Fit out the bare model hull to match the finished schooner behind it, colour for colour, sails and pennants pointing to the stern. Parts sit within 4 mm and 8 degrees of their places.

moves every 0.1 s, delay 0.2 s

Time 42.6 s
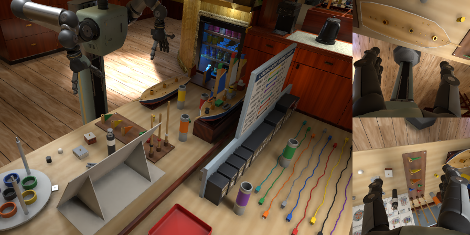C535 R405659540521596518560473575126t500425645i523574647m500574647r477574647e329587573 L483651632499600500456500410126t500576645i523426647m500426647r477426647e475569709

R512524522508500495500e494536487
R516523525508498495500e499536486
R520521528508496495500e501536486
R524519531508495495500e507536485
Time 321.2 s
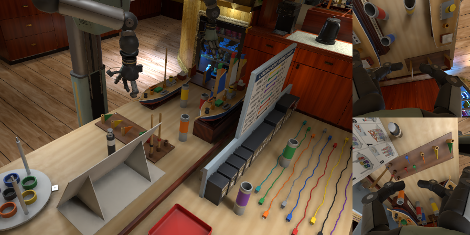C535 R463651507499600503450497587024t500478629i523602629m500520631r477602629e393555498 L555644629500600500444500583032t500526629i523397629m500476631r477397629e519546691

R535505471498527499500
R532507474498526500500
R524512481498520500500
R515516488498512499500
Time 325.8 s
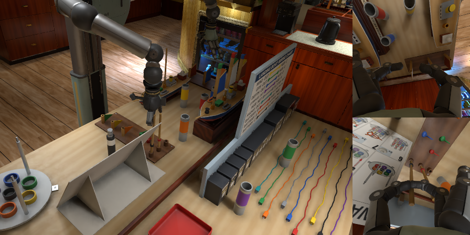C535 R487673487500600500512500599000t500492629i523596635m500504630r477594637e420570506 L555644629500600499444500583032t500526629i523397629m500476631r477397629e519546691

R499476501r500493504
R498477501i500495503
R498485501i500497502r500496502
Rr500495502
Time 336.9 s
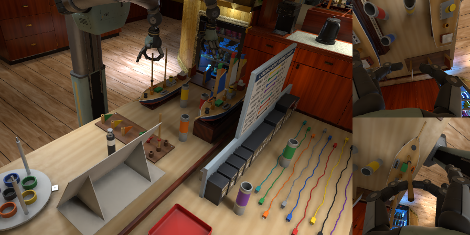C535 R477651605496600505401496512004t500486629i523578645m500508630r477578645e450550540 L555644629500600499444500583032t500526629i523397629m500476631r477397629e519546691

R498511499
R498513500
R499511500
R499506500500500499500
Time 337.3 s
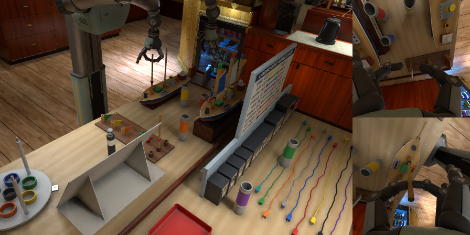C535 R477653605496600505401496512004t500486629i523578645m500508630r477578645e450552540 L555644629500600499444500583032t500526629i523397629m500476631r477397629e519546691

hold
hold
hold
Rt500504498m500492496
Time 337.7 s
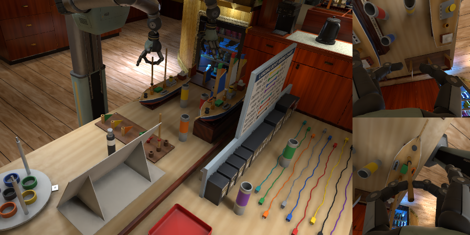C535 R477657605497600505401496512004t500486628i523578645m500508630r477578645e451554540 L555644629500600499444500583032t500526629i523397629m500476631r477397629e519546691

Rt500501499m500497498
Rt500499500m500500501
Rm500501500
Rt500499500
Rt500499500m500501499
Rt500497500m500503500
Rt500493500i500508496m500509500r500508496
Rt500491500i500516491m500510500r500514492
Rt500495500i500517490m500507500r500514492
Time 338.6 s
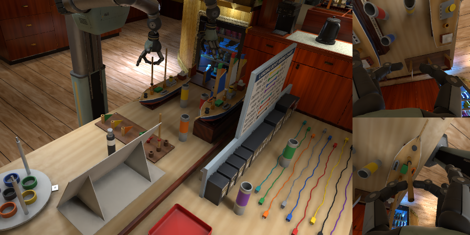C535 R477657605497600505401496512009t500484629i523578645m500511630r477578645e451554540 L555644629500600499444500583032t500526629i523397629m500476631r477397629e519546691

Rt500498500i500515490r500513491
Rt500501500i500510492r500512491
R498498499i500507494r500510492
R498492499
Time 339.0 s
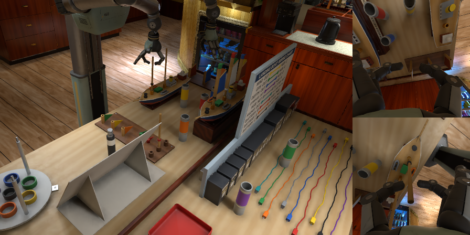C535 R477657605497600505401496512024t500477629i523595635m500520631r477592637e451554540 L555644629500600499444500583032t500526629i523397629m500476631r477397629e519546691

R499485500i500503498
R499479500
R498476500
R498477500
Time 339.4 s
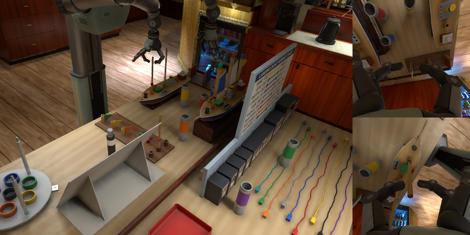C535 R477654605497600505401496512024t500478629i523602629m500520631r477602630e450552540 L555644629500600499444500583032t500526629i523397629m500476631r477397629e519546691

R499480499
R498489499
R498496500
hold
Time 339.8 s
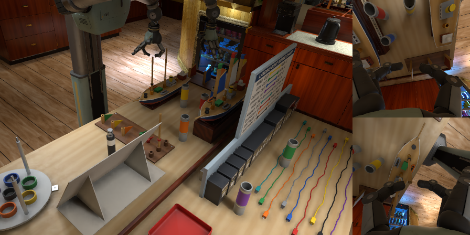C535 R477645605497600505401497512024t500478629i523603629m500520631r477602629e448546539 L555644629500600499444500583032t500526629i523397629m500476631r477397629e519546691

hold
hold
hold
R501502484500506500500
R504504467500512500500
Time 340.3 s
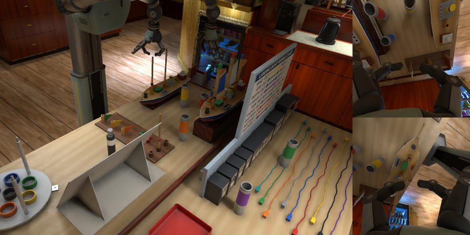C535 R477644605497600505401496512024t500478629i523603629m500520631r477602629e448546539 L555644629499600499444500583032t500526629i523397629m500476631r477397629e519546691

R505506454500515500500e481504472
R506507448499517499500e478504470
R507507446499519499500e478507472
R506508446499520500500e478508474
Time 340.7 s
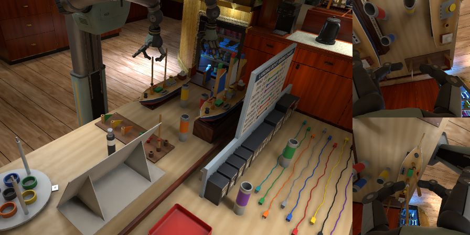C535 R479646593497600505404496527024t500478629i523603629m500520631r477602629e443547531 L555644629500600499444500583032t500526629i523397629m500476631r477397629e519546690

R506508446499519500500
R507507446499519500500
R507507446499519500500
R507508445498519500500
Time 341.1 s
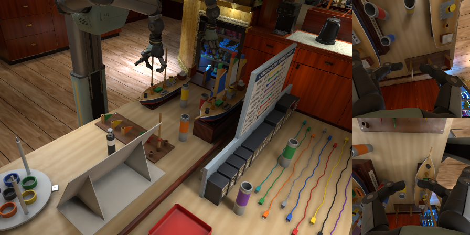C535 R483649569499600505415497553024t500478629i523603629m500520631r477602629e432550519 L555644629500600499444500583032t500526629i523397629m500476631r477397629e519546691

R507508445498519500500
R507508446499519500500
R508507446499519500500e494507494
R507507447498519500500e498506497
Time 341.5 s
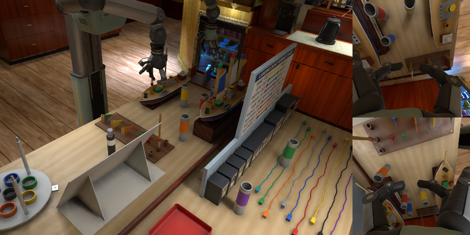C535 R488653542500600503437497578024t500478629i523603629m500520631r477602629e425554512 L555644629500600499444500583032t500526629i523397629m500476631r477397629e519546691

R508507447498519500500e500508498
R507508446498520500500e503511499
R507509449499519500500e508512502
R507511452499517500500
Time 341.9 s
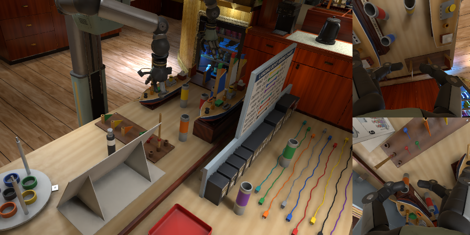C535 R492657518500600502462498593024t500478629i523603629m500520631r477602629e422557509 L555644629500600499444500583032t500526629i523397629m500476631r477397629e519546691

R505515464499513500500
R503517477499509500500
R500511490
R499503498499501499500
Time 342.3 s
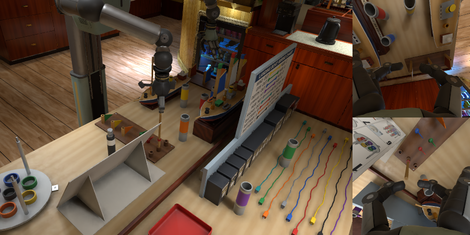C535 R495663499499600502485498599024t500478629i523603629m500520631r477602629e425563510 L555644628500600499444500583032t500526629i523397629m500476631r477397629e519546691

hold
hold
hold
hold
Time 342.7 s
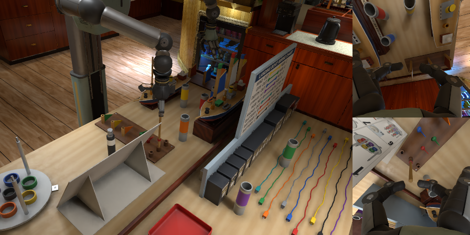C535 R495665498500600501487499599024t500478629i523603629m500520631r477602629e426565510 L555644629500600499444500583032t500526629i523397629m500476631r477397629e519546691

R499499501
R499499502
hold
hold
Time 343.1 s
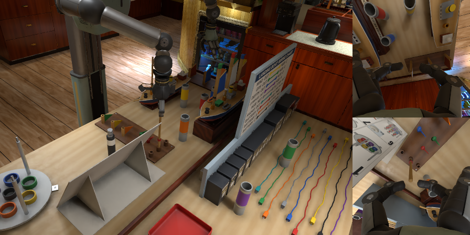C535 R495665498500600501487499599024t500478629i523603629m500520631r477602629e426565510 L555644629500600499444500583032t500526629i523397629m500476631r477397629e519546691

R499499501
hold
R499504501
R500513500499500500500
R500520500
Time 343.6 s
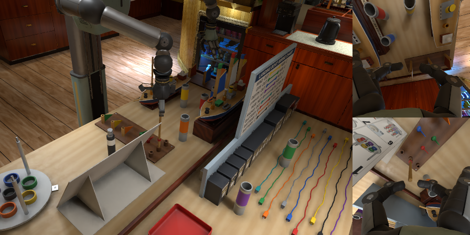C535 R496665498500600501487499599024t500478629i523603629m500520631r477602629e426565510 L555644629500600499444500583032t500526629i523397629m500476631r477397629e519546691

R500522501
R499520501
R498516500
R498510500
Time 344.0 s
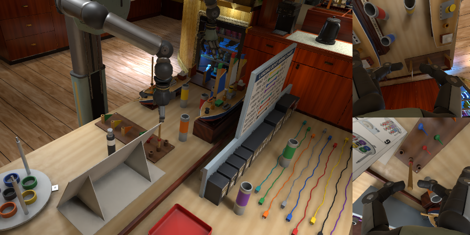C535 R496674498500600500487500599024t500478629i523603629m500520631r477602629e428570511 L555644629500600499444500583032t500526629i523397629m500476631r477397629e519546691

R498504501
hold
hold
hold
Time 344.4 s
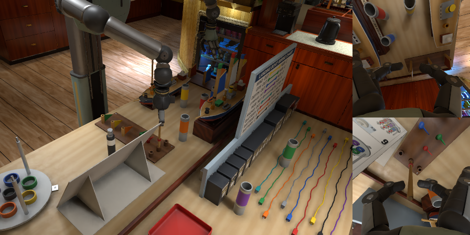C535 R496678498500600500487500599024t500478629i523603629m500520631r477602629e429573511 L555644629500600499444500583032t500526629i523397629m500476631r477397629e519546691

Rt500503500m500496500
Rt500505500m500495500
Rm500495500
Rt500504500m500495500
Rt500503500m500495500
Rt500503500m500495500
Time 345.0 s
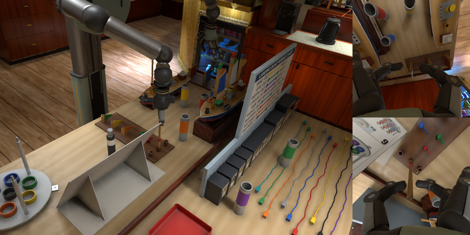C535 R496678498500600500487500599017t500481629i523603629m500516631r477602629e429573511 L555644629500600499444500583032t500526629i523397629m500476631r477397629e519546691

Rt500503500m500495500
Rt500504500m500495500
Rt500500499m500499499
Rt500502498i500499501m500496497r500498502
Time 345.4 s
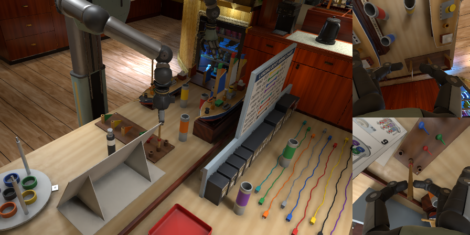C535 R496678498500600500487500599007t500486629i523603629m500510631r477602629e429573511 L555644629500600499444500583032t500526629i523397629m500476631r477397629e519546691

Rt500504496i500495504m500492494r500494505
Rt500506496i500492506m500489493
Rm500490495r500494505
Rt500506497i500494505r500494505
R499494501i500493504m500490495r500493505
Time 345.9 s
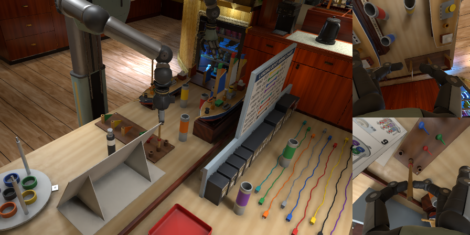C535 R496678498500600500487500599005t500486628i523598633m500509629r477598633e429573511 L555644629500600499444500583032t500526629i523397629m500476631r477397629e519546691

R499485501i500493504r500493505
R499478500i500493504
R498476500t500506497i500493504r500494503
R498481501
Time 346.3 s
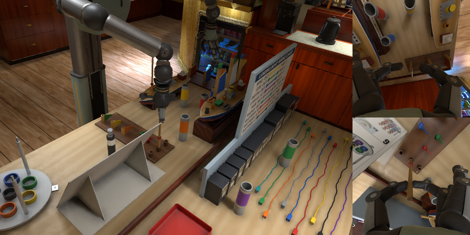C535 R496674498500600500487500599005t500486628i523588639m500509630r477590639e429571511 L555644629500600499444500583032t500526629i523397629m500476631r477397629e519546691

R499490501i500493504r500496502
Ri500493503m500490494r500495503
R499500501r500494503
hold
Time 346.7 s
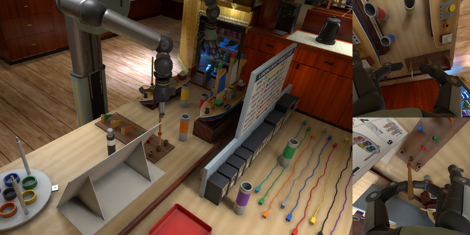C535 R496668498500600500487500599005t500486628i523582643m500508630r477585642e427567510 L555644629500600499444500583032t500526629i523397629m500476631r477397629e519546691

hold
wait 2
R498498501
hold
hold
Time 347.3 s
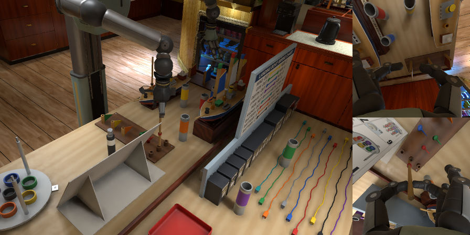C535 R496668498500600500487500599004t500486628i523577645m500508630r477579645e427567510 L555644629500600499444500583032t500526629i523397629m500476631r477397629e519546691

hold
R485494499
R471488497e477489487
R460485495e466486483
R457486495
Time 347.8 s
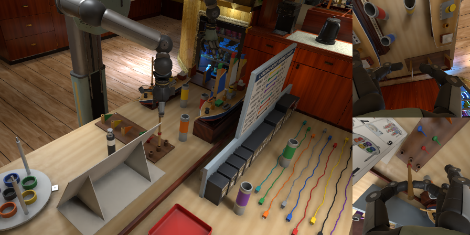C535 R494667498500600500487500599004t500486628i523577645m500508630r477579645e425567509 L555644629499600499444500583032t500526629i523397629m500476631r477397629e519546691

R463495495
R475504497
R488506499
R497502500500500501500
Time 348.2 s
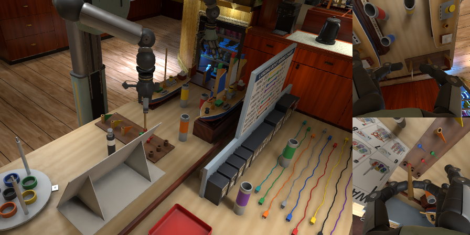C535 R479662495501600500487500599004t500486628i523577645m500508630r477579645e408562501 L555644629500600499444500583032t500526629i523397629m500476631r477397629e519546691

hold
hold
hold
B500505500
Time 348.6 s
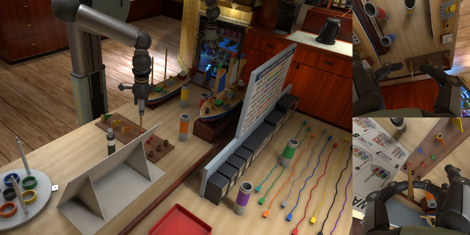C535 R475664494500600500487500599004t500486628i523577645m500508630r477579645e406563500 L555644628500600500444500583032t500526629i523397629m500476631r477397629e519546691

B499513500
B498523500
B498531500
B497540500
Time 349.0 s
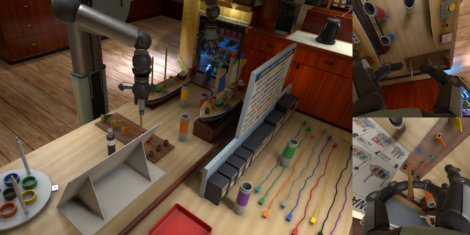C535 R475664496500600500487500599004t500486628i523577645m500508630r477579645e407562502 L555644630500600500444500583032t500526629i523397629m500476631r477397629e521546693

B497548500
B496554500
B496559500
B495563500
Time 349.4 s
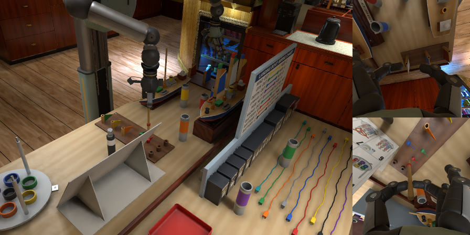C535 R482664509500600500487500599004t500486628i523577645m500508630r477579645e415562517 L562644643500600500444500583032t500526629i523397629m500476631r477397629e528546708

R499499502 B495566501
B495568501
B496568500
B496567500
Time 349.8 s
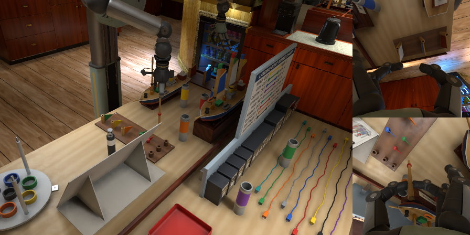C535 R495664536500600500487500599004t500486628i523577645m500508630r477579645e427563542 L575644670500600500444500583032t500526629i523397629m500476631r477397629e540546732

B495565500
B495561500
B496555500
B497550501
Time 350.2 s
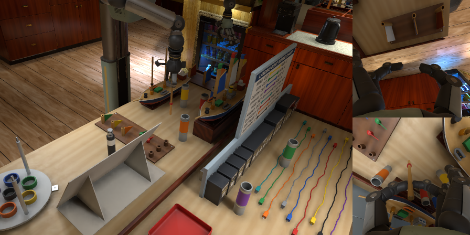C535 R508664560500600500487500599004t500486628i523577645m500508630r477579645e441563568 L588644694500600499444500583032t500526629i523397629m500476631r477397629e554546759

B497544501
B497536500
B498527500
B499518500
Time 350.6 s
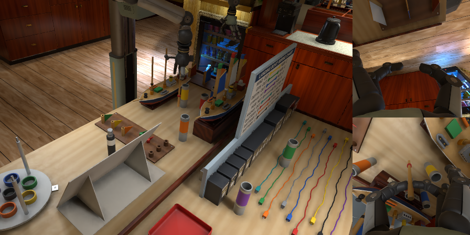C535 R519664583500600500487500599004t500486628i523577645m500508630r477579645e451563588 L599644717500600499444500583032t500526629i523397629m500476631r477397629e563546779

B500508500
hold
hold
hold
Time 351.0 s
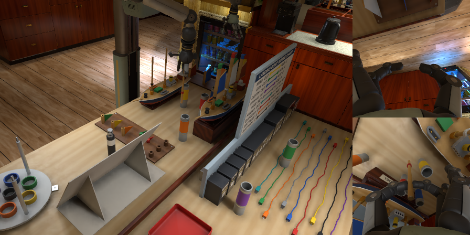C535 R523664591500600499487501599004t500486628i523577645m500508630r477579645e455563596 L603644725499600499444500583032t500526629i523397629m500476631r477397629e567546786

hold
hold
R500484503
R499468501
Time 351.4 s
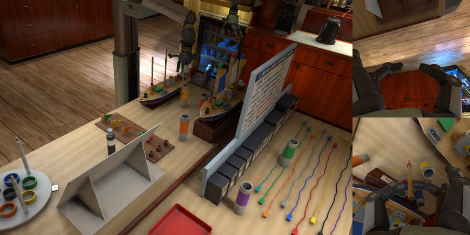C535 R523664589500600500487500599004t500486628i523577645m500508630r477579645e454563595 L603644724500600500444500583032t500526629i523397629m500476631r477397629e567546786

R498456502500499500500
R497452505500497500500e497475505
R497451514501492500500e498466509
R496456525501486501500
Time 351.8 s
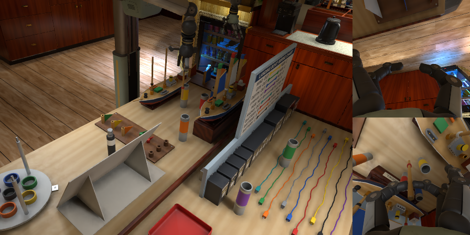C535 R523653590500600500486500599004t500486628i523577645m500508630r477579645e452557596 L603644724500600499444500583032t500526629i523397629m500476631r477397629e567546786

R495467538501484501500e499474509
R494482547501484501500e501479509
R493497550501484501500e504488506
R493507550502484501500e508497504
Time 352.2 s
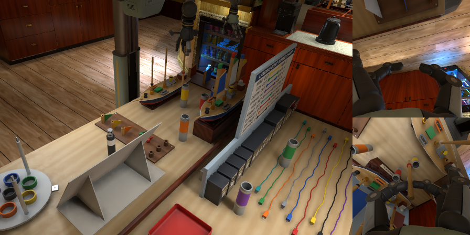C535 R521635601500600501469499595004t500486628i523577645m500508630r477579645e449544599 L603644724500600500444500583032t500526629i523397629m500476631r477397629e567546786

R493512551502484500500
R492514551501484500500
R492514550501484500500
R492514550502484501500
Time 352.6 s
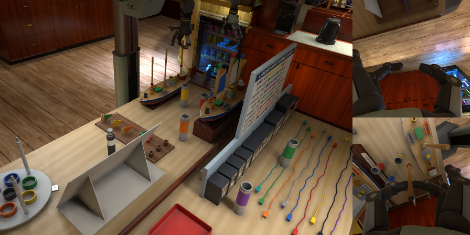C535 R518636622499600502447498585004t500486628i523577645m500508630r477579645e451541601 L603644724500600499444500583032t500526629i523397629m500476631r477397629e567546786

R493515548502485501500e526502510
R494517544501486501500e528508509
R495519532501489500500
R496520521501493500500
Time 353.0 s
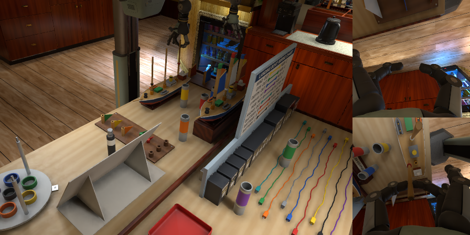C535 R515643644497600503428496569004t500486628i523577645m500508630r477579645e460542604 L603644724500600499444500583032t500526629i523397629m500476631r477397629e567546786

R497512509501497500500
hold
hold
hold
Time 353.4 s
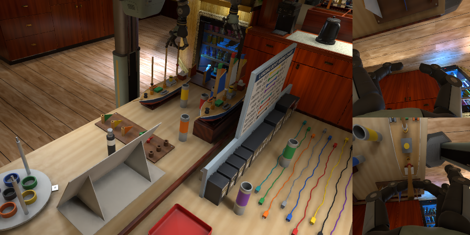C535 R514650654496600503421495561004t500486628i523577645m500508630r477579645e468547606 L603644725500600499444500583032t500526629i523397629m500476631r477397629e567546786

hold
hold
R500500500
R500500499
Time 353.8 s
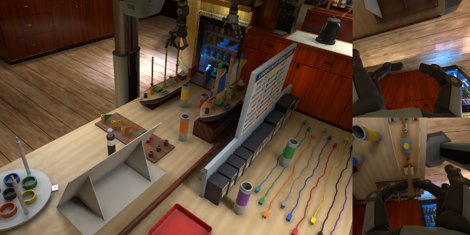C535 R513651654496600503421495561004t500486628i523577645m500508630r477579645e467547606 L603644724500600499444500583032t500526629i523397629m500476631r477397629e567546786

hold
hold
hold
R499501499
R500503498499500501500
